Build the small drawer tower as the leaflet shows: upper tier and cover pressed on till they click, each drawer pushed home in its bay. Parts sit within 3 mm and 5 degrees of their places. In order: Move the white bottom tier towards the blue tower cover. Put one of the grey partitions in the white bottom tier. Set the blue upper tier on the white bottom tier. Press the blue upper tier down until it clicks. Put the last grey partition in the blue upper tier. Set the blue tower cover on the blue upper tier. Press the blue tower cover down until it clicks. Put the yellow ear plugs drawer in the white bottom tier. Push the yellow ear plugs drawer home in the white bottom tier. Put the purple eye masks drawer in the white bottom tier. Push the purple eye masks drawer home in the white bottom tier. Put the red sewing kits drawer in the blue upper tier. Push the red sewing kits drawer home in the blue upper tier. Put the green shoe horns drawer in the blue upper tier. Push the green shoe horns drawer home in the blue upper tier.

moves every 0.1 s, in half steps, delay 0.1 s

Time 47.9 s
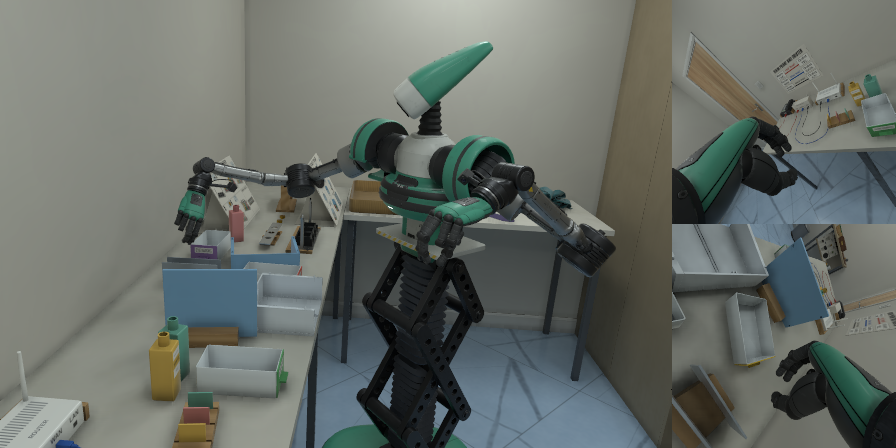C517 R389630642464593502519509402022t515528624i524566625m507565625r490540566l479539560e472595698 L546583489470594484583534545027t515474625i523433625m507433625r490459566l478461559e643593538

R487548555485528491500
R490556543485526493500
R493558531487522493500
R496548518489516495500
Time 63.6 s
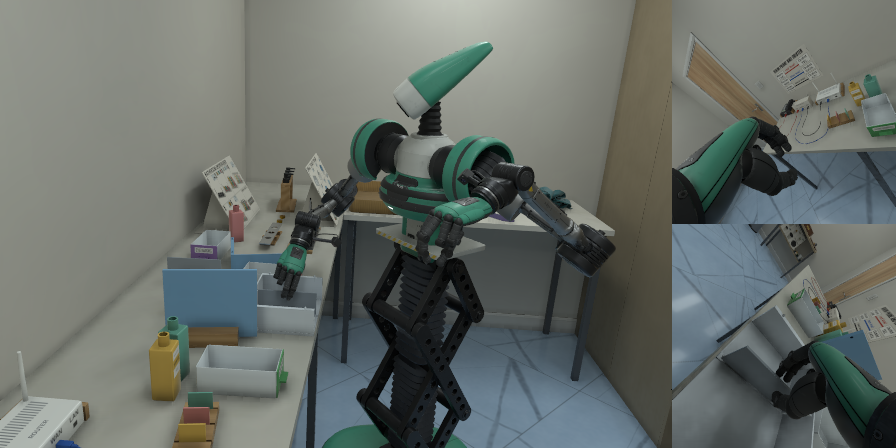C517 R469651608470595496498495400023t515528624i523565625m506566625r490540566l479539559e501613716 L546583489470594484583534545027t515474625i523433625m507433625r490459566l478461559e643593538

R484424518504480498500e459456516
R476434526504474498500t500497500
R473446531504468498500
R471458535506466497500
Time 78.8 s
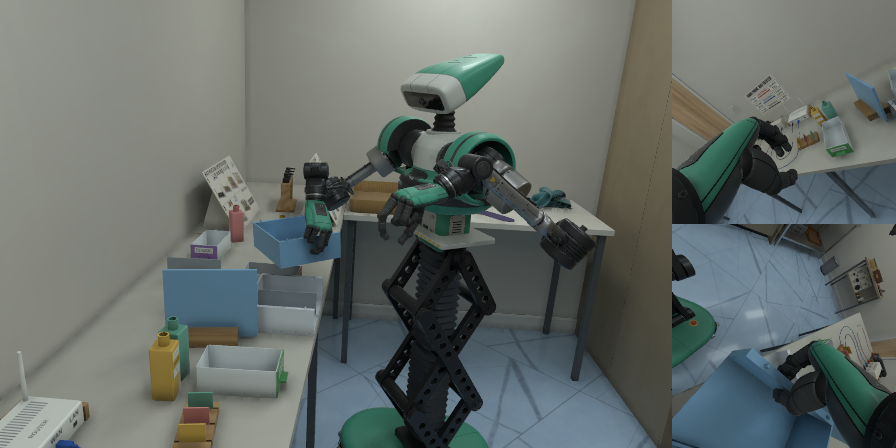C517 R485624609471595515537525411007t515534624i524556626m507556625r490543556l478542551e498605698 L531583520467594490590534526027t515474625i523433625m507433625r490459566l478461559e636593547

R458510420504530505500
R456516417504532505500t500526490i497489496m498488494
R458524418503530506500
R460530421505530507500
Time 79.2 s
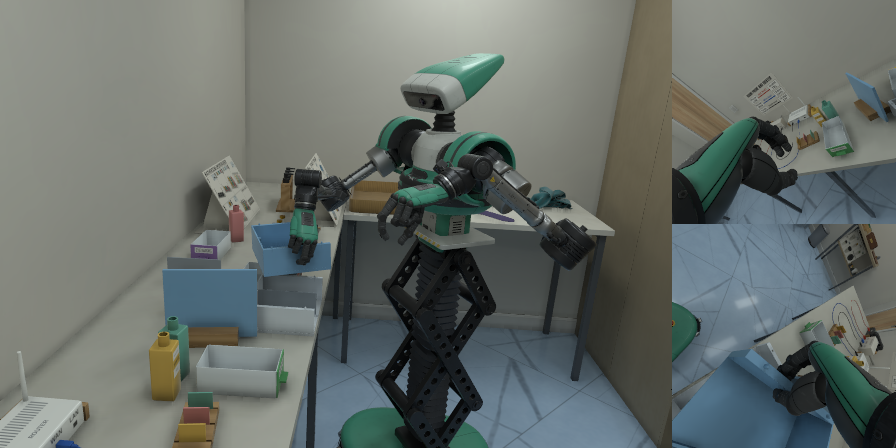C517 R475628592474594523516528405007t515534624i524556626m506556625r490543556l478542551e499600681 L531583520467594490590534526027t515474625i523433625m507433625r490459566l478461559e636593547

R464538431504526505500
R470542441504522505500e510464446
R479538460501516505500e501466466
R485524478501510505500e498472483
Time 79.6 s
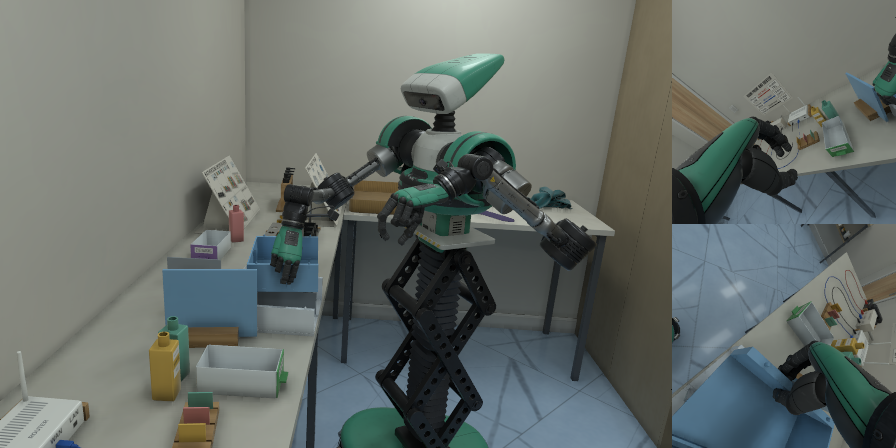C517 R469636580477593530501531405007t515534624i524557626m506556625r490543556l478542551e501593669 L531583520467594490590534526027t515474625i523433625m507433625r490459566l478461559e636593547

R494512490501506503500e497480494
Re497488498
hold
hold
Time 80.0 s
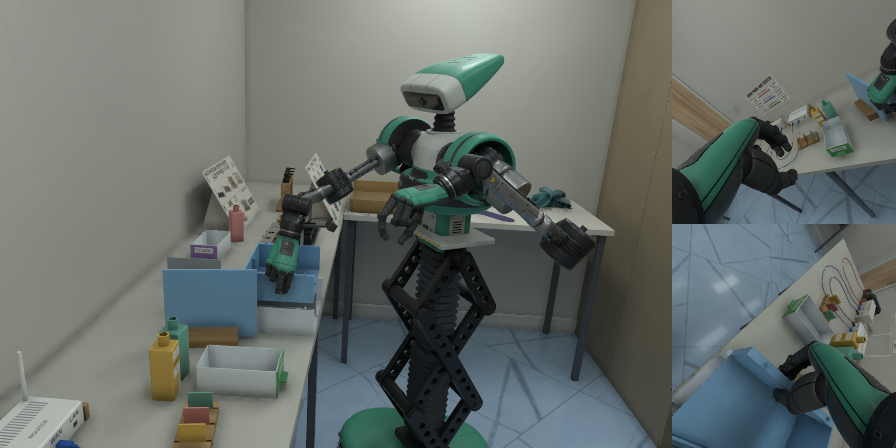C517 R468639578477593530497530405007t515534624i524557626m506556625r490543556l478542551e500591668 L531583520467594490590534526027t515474625i523433625m507433625r490459566l478461559e636593547

R500498500
hold
hold
R502500501503500499500
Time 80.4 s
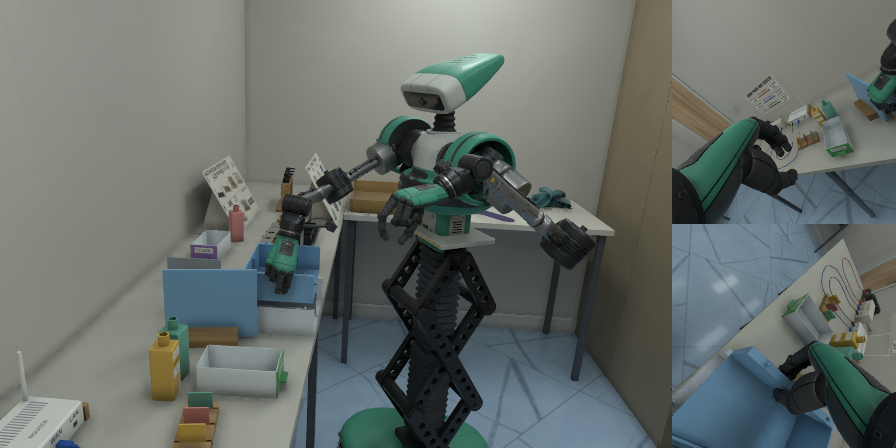C517 R468639578477593530497530405007t515534624i524557626m506556625r490543556l478542551e500591668 L531583520467594491590534526027t515474625i523433625m507433625r490459566l478461559e636593547

R502506504501502498500e497496505
R504508505e492494509
R504508505503502499500e495492509
R503504502503502499500e497492505
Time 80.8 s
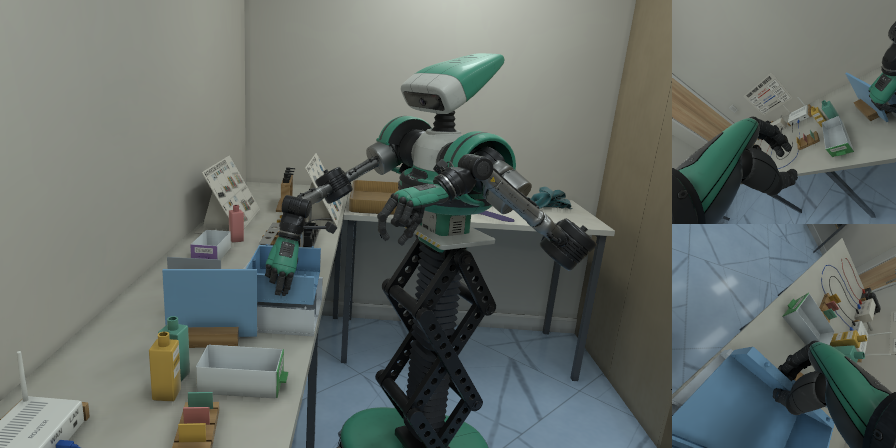C517 R469641579478593529496529404007t515534624i524557626m506556625r490543556l478542551e499590669 L531583520467594491590534526027t515474625i523433625m507433625r490459566l478461559e636593547

Re496490502
hold
hold
hold
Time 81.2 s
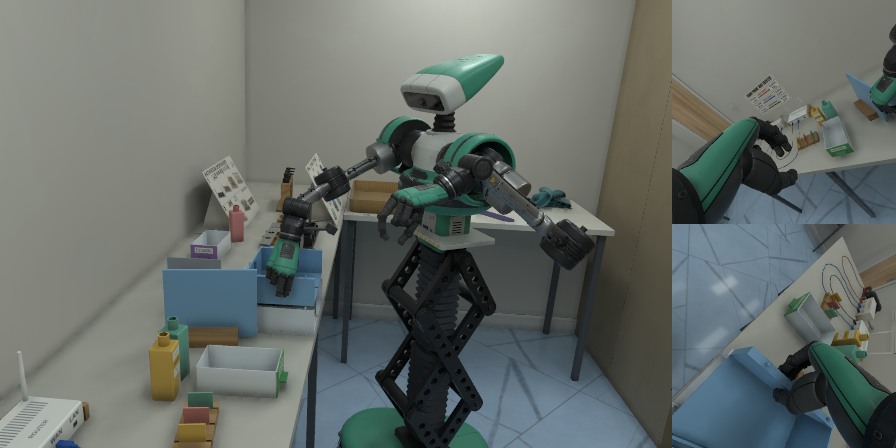C517 R469641579478593529496529404007t515534624i524557626m506556625r490543556l478542551e498590670 L531583520467594491590534526027t515474625i523433625m507433625r490459566l478461559e636593547

hold
R502498501502502501500e497488501
Re494486503
R502496501
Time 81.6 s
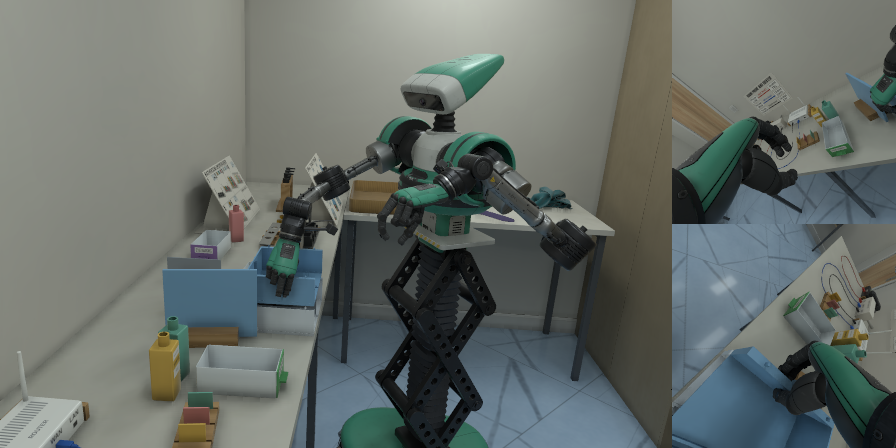C517 R469641579478593529495529404007t515534624i524557626m506556625r490543556l478542551e497588670 L531583520467594490590534526027t515474625i523433625m507433625r490459566l478461559e636593547

Re498492499
hold
hold
R500498500503502499500
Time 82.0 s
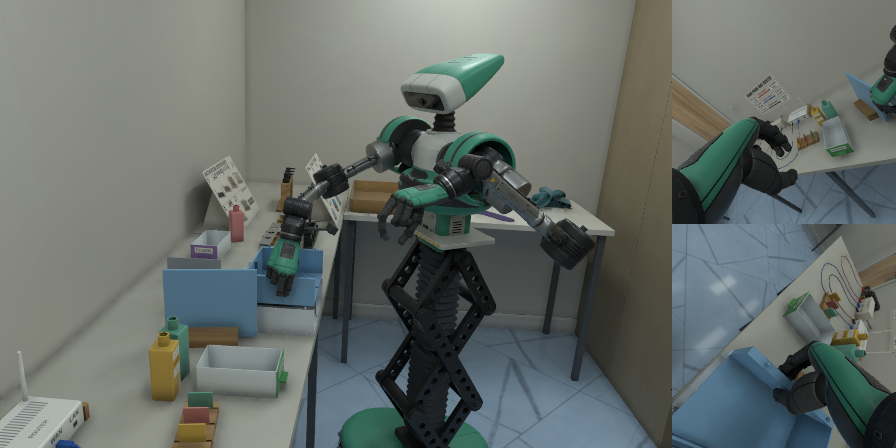C517 R469641579478593529495529404007t515534624i524557626m506556625r490543556l478542551e497588670 L531583520467594491590534526027t515474625i523433625m507433625r490459566l478461559e636593547

hold
R502496501
hold
hold
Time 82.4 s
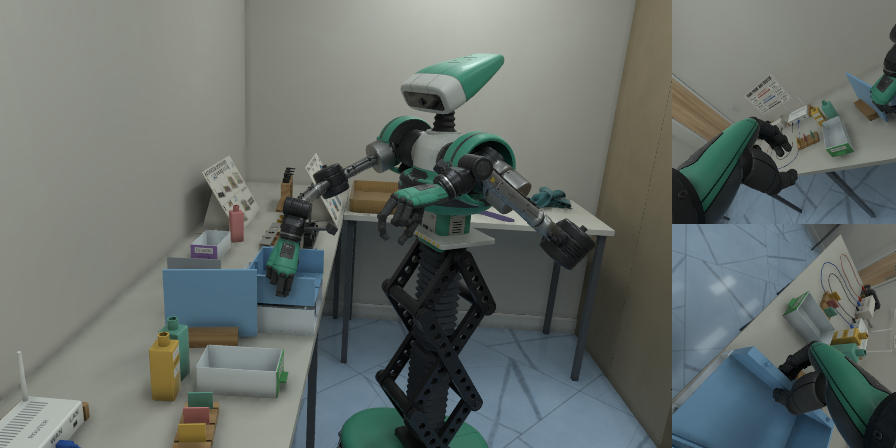C517 R469641579479593529494529404007t515534624i524557626m506556625r490543556l478542551e497588670 L531583520467594490590534526027t515474625i523433625m507433625r490459566l478461559e636593547

hold
R500500500
R502504501
R502506501
R502508501
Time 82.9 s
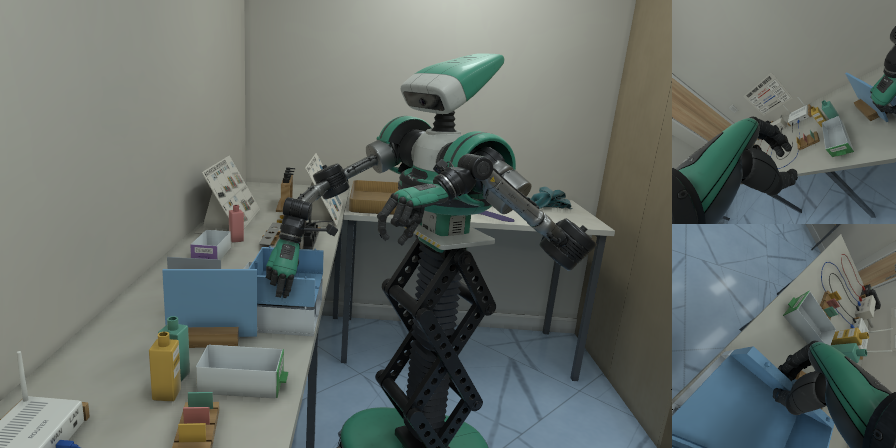C517 R469643579479593530494529404007t515534624i524557626m506556625r490543556l478542551e497588670 L531583520467594490590534526027t515474625i523433625m507433625r490459566l478461559e636593547

R502508501
R502504501
R500502500
hold
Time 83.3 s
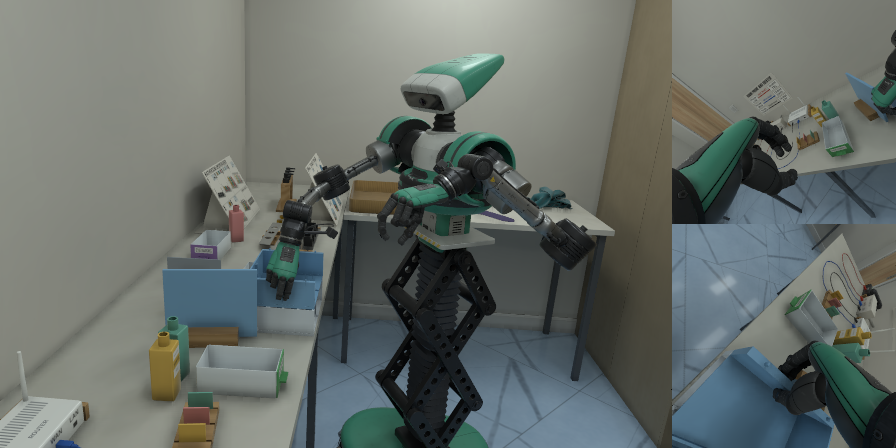C517 R469644579479593530494529404007t515534624i524557626m506556625r490543556l478542551e498589670 L531583520467594490590534526027t515474625i523433625m507433625r490459566l478461559e636593547

hold
R502500501500500500500t500520493i499491497m500491496
Rt500507498i500497499m500497499
R499498502502500501500t500499500i500501500m500501500
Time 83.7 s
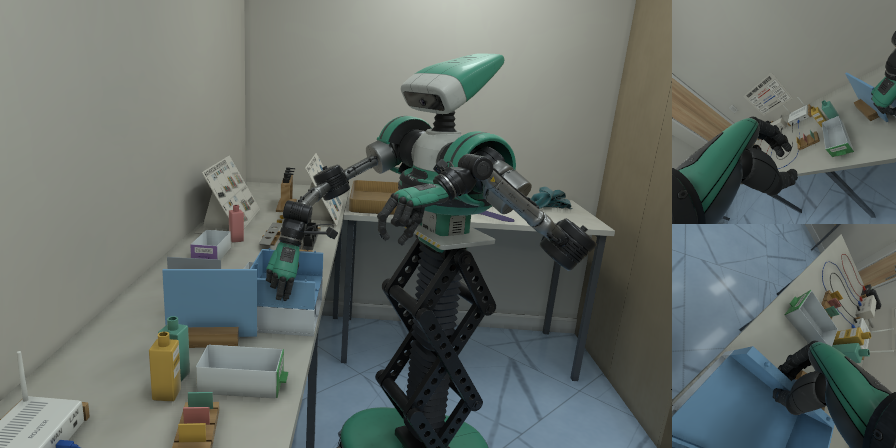C517 R469644579479593529494528404008t515533625i524557626m506556625r490543556l478542551e498589670 L531583520467594490590534526027t515474625i523433625m507433625r490459566l478461559e636593547

Rt500499500i499502500
R500500500t499499500i499502500m500502500
Rt499498500i500502500m500502500
Rt500495500i500507500m500506500r500499502l500499501
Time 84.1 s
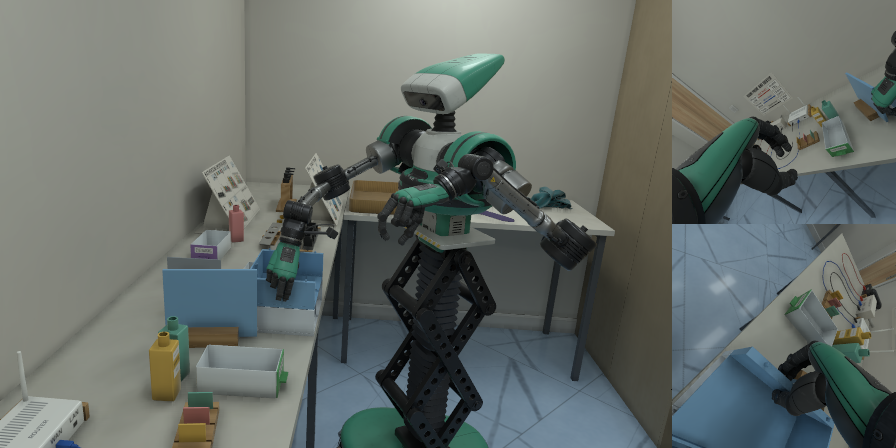C517 R469644579479593530494529404012t515531625i523559626m506558625r490543556l478542551e498589670 L531583520467594491590534526027t515474625i523433625m507433625r490459566l478461559e636593547

Rt500491499i500510499m500510499
Rt500495499i500508499m500509500r500498506l500499504
Rm500505500r500499504l501499503
Ri500501500l501499506
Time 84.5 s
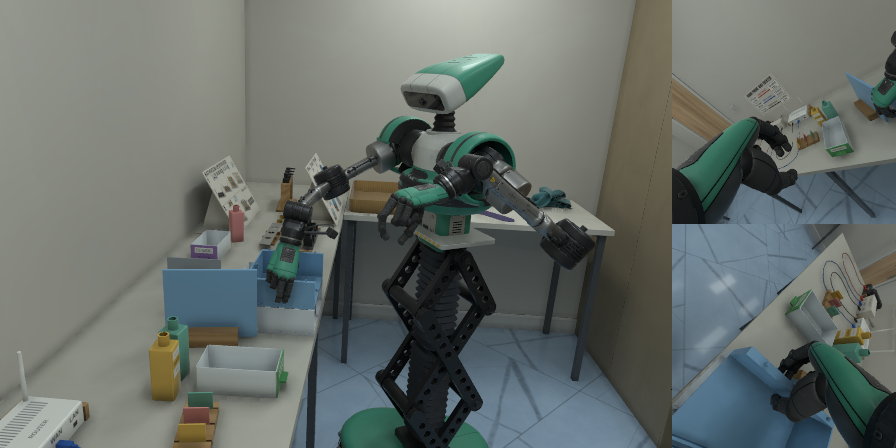C517 R469644579479593530494529405028t515525624i524569625m506568625r490541561l478540554e498589670 L531583520467594490590534526027t515474625i523433625m507433625r490459566l478461559e636593547

Rr500500502
Rl501500504
Rr500500502
Rr500500502
Rr500500502
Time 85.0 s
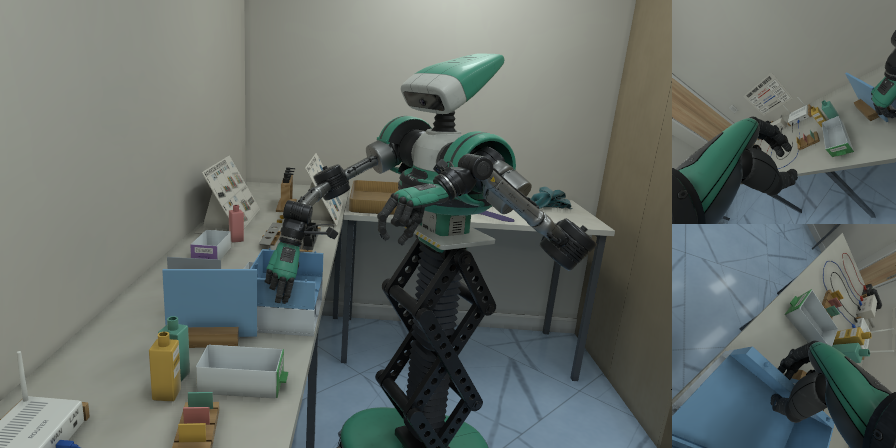C517 R469644579479593530494529405029t515525624i523569625m506568625r490541564l479540559e498589670 L531583520467594490590534526027t515474625i523433625m507433625r490459566l478461559e636593547

R500496500r500500502
R500486500
R500472500
R499452502
R499436502
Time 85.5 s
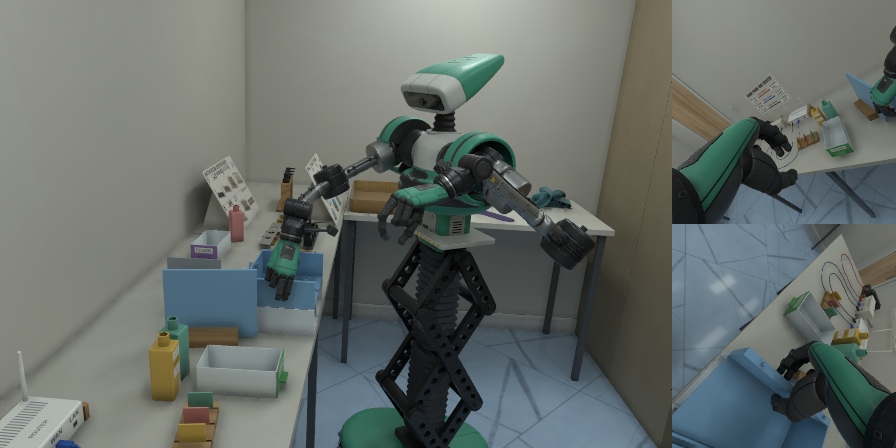C517 R469640579478593530494529405029t515525624i523569625m506568625r490541565l479540559e497587670 L531583520467594491590534526027t515474625i523433625m507433625r490459566l478461559e636593547

R500430504
R499430509497500501500t500501500i500497500m500498500e483472518
R498444527491498504500t500503500i500495500m500495500
R498462547484496507500i500495500
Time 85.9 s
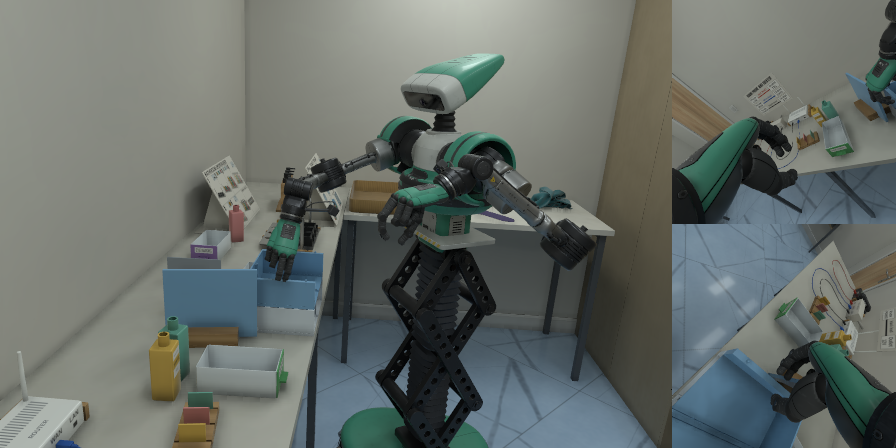C517 R469625581477593528494527404027t515525624i523567625m506567625r490541565l479540559e493582675 L531583520467594491590534526027t515474625i523433625m507433625r490459566l478461559e636593547

R497482572476496509500t500503501i500495500m500495500
R498496584472496512500t500503501i500495500m500495500
R498514575477496512500t500504500i500495500m500495500
R500528556483496509500t500505500i500495500m500495500
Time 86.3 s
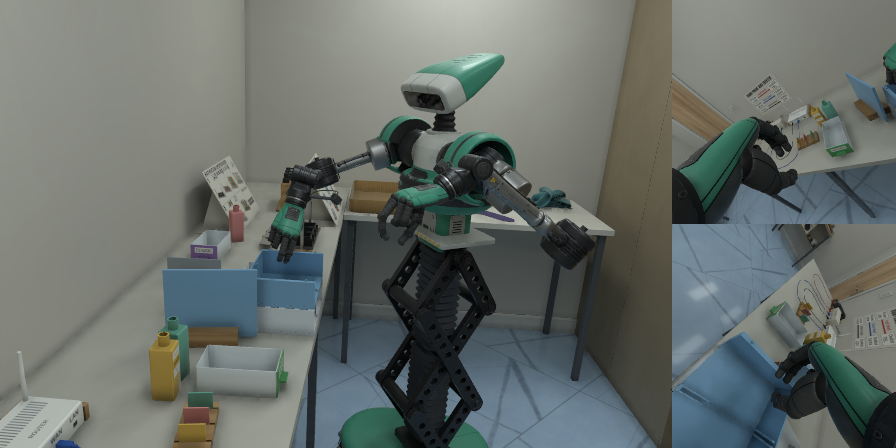C517 R468622595469594510496509401016t515529625i523561626m506560625r490541565l479540559e489589700 L531583520467594491590534526027t515474625i523433625m507433625r490459566l478461559e636593547

R501542531491498504500t500506500i500495500m500495500
R499554513496500502500t500505500i500494500m500495500
R500560504t500505500i500494500m500495500
R501562503t500505500m500496500
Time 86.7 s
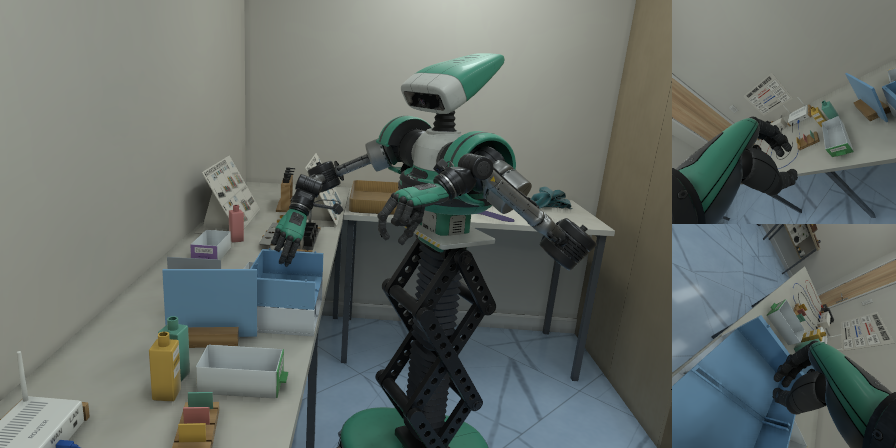C517 R468632601465594503497502400003t515536625i524554626m506554625r490541565l479540559e492594707 L531583520467594491590534526027t515474625i523433625m507433625r490459566l478461559e636593547

R502562501t500505500m500497500
R502558501t500506500
R502554501t501510497i499495498m500495498e506512501
R502546501t502521491i497489495m499490494r500500498l500500498e506510501
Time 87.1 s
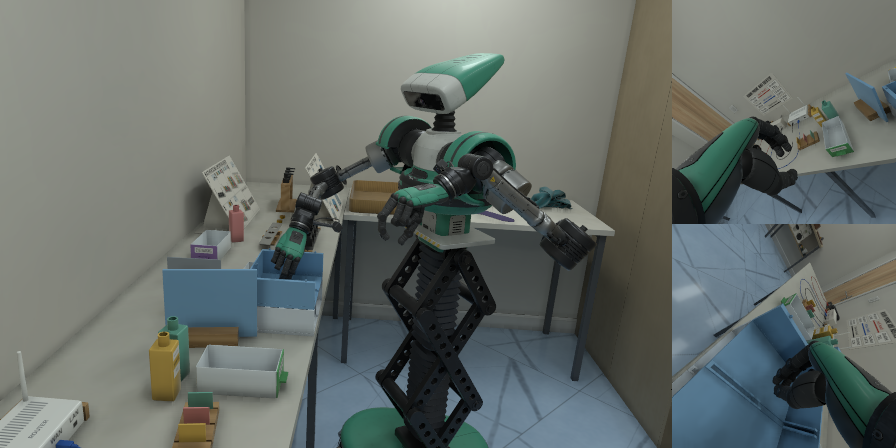C517 R468645601465594504496502400000t515541625i524551626m506551626r490541565l479540559e494599707 L531583520467594490590534526027t515474625i523433625m507433625r490459566l478461559e636593547

R499536502r500500497
R500526500t501514494i498493497m499493496l501500497
R501524503t501507497i500498499m499497499r500500497
R500526504t501502499i501502501m499500500r500500497l501500498
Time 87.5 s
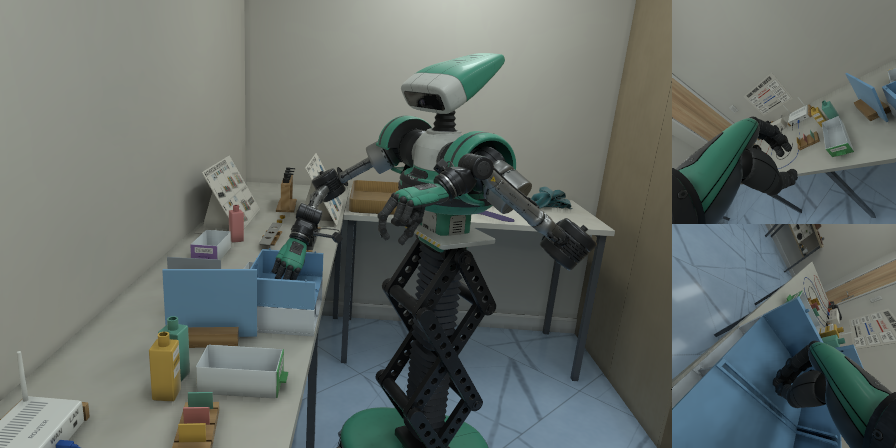C517 R469650600465594502497501400000t514542624i523547624m506549624r490541563l479540557e495600707 L531583520467594490590534526027t515474625i523433625m507433625r490459566l478461559e636593547

R499526506t501502499m500501500l500500498
Rr500501498l500500498
Rt501504498i502504501r499501499l500501499
Rl500501500
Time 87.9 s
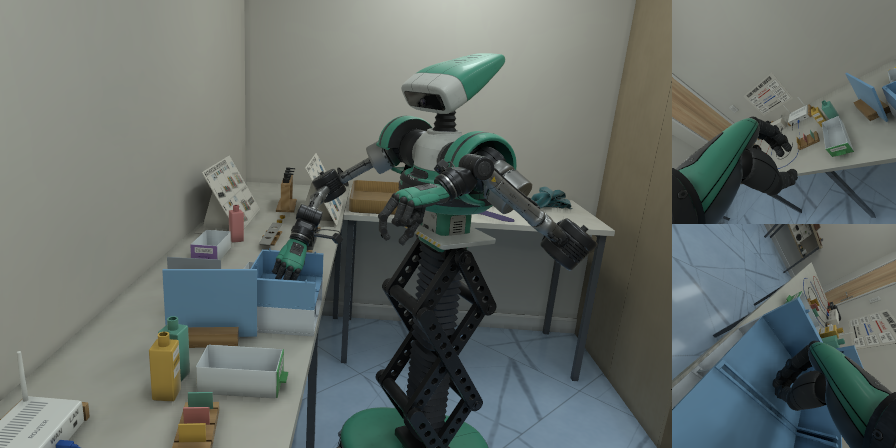C517 R469650600465594502497501400000t514540624i523546623m506550624r490541559l479540554e495600707 L531583520467594490590534526027t515474625i523433625m507433625r490459566l478461559e637593547

R498522508m500499500
R499512509t500503499r500500501
R499494509
R500466504
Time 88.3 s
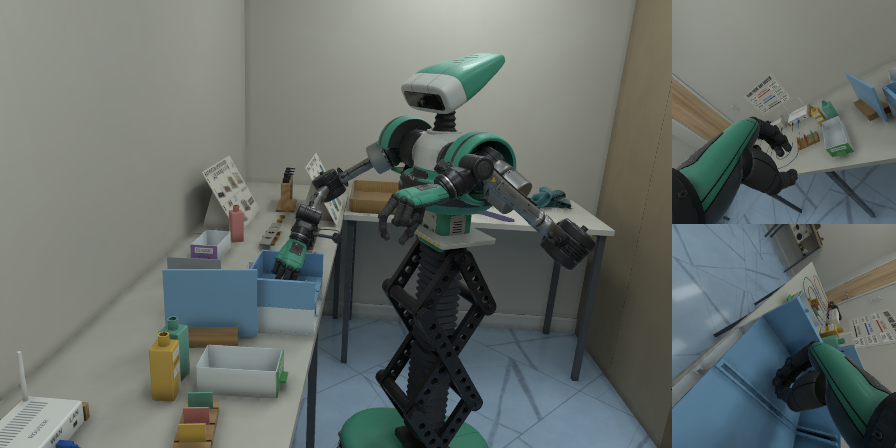C517 R468649601466594504496502400000t514541623i524550625m506550625r490541560l479541555e495600707 L531583520467594491590534526027t515474625i523433625m507433625r490459566l478461559e636593547

R500436500i500501501
R500418500
R497418505
R486426520498498499500t500498500i500503500m500503500r500500501l500499501
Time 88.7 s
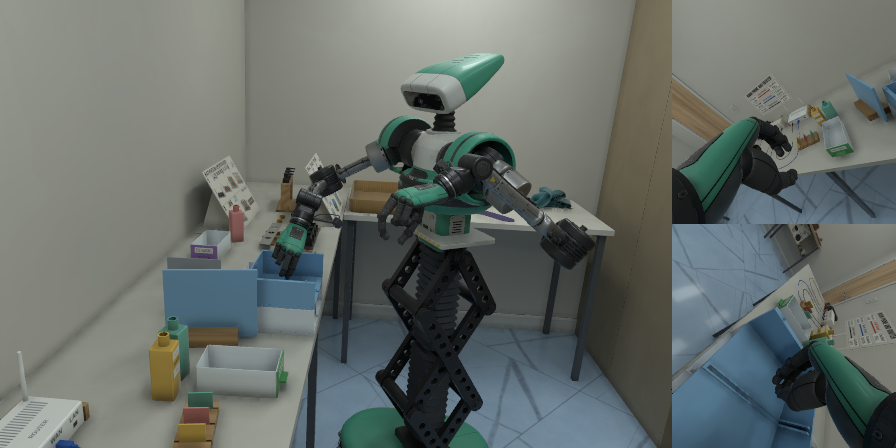C517 R468634601465594503497502400000t514541623i524550625m506550625r490541560l479541555e492595708 L531583520467594490590534526027t515474625i523433625m507433625r490459566l478461559e636593547

R476440537t499491501i500510501m501510501r500499503l500500502
R464458558499498497500t499487501i501516502m501514501r500499505l500500502
R455470573499498497500i500512500m500512500l500500502
R452478583498496499500t501494500e505474575
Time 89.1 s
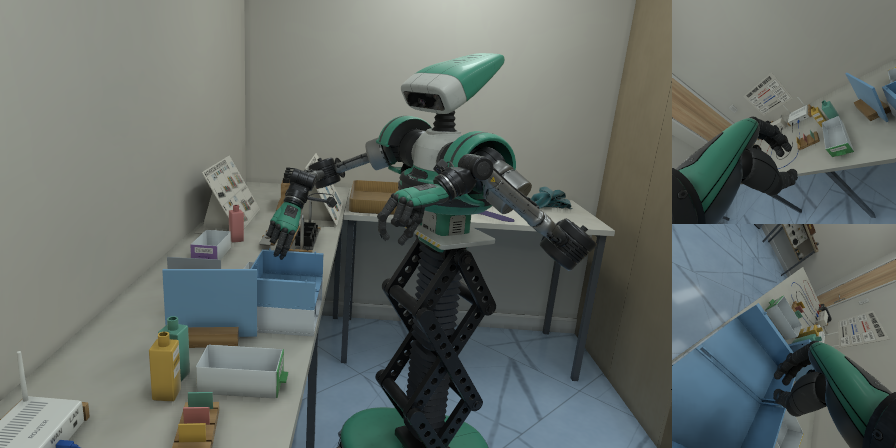C517 R460624615466594501499501400021t513528624i525565626m506564625r490540565l478540557e491590719 L531583520467594491590534526027t515474625i523433625m507433625r490459566l478461559e636593547

R453484586497496498500t501498500r500500501l500500502
R451488585498498496500l500500501
R452490583499496497500
R451492580t501501500i499499500l501499501
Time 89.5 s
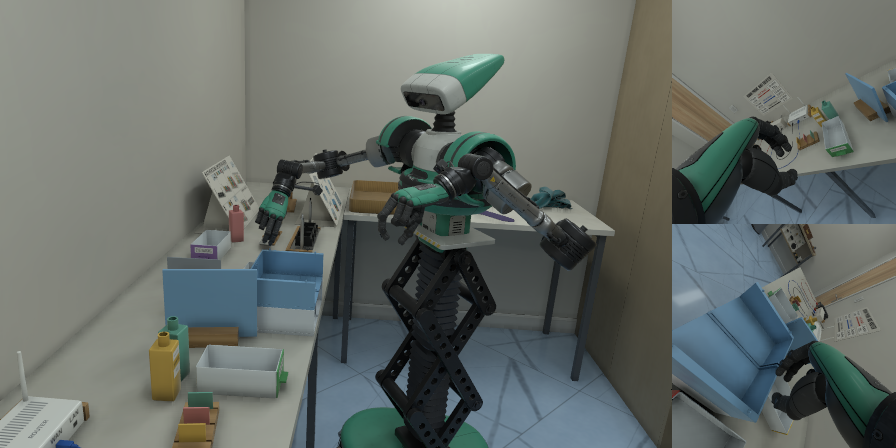C517 R450621633467594499502499400023t514527624i524566625m506565625r490540566l478540559e495585734 L531583520467594491590534526027t515474625i523433625m507433625r490459566l478461559e636593547

R454494575498498499500
R467496557
R478496538
R489500519501500498500
